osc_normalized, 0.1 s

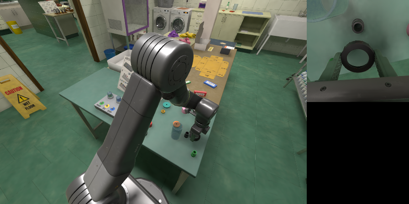R -89 -491 71, 0 0 -100, -9 -100 0, 57. Base. Head -52 45. Camera -121 -67 696, 44 -56 -71, -79 -62 0

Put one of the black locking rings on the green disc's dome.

[0.075, -0.020, 0.113, 0.001, 0.000, 0.113, 0.14, 0.000, 0.000, 0.000, 0.000, 0.000]
